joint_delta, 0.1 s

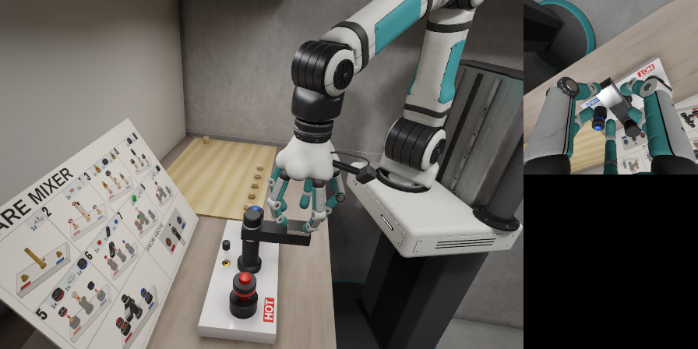R joints -31 0 117 0 64 42, 416 219 176, 0 0 -100, 98 -19 0, 58, tips 0 -37 147, 34 -11 147, 22 30 146, -22 30 146, -35 -11 146. Torso joints 583. Base. Camera 577 654 501, -17 -86 -48, -99 15 7

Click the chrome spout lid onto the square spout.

R481452498500550519499i500500500m500500500r500500500l499499500 B500500500
